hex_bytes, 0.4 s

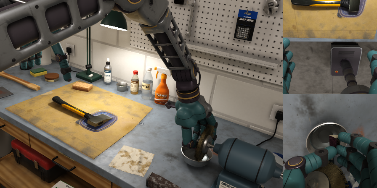R 275 664 910, 30 95 5, 62 -23 75, 0, tips 0 3 221, 37 34 235, 0 26 233, -37 33 235. L -377 441 1104, 0 100 0, 83 0 -56, 202, tips 0 120 232, 37 -117 234, 0 -117 234, -37 -117 234. Camera 755, 3 44 90, 100 -6 0

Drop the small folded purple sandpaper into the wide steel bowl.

8188027FD8008007FFFFF8008008008008008008008008008008008007FF7FE8008008007FF000800800800800800800800800800800800800
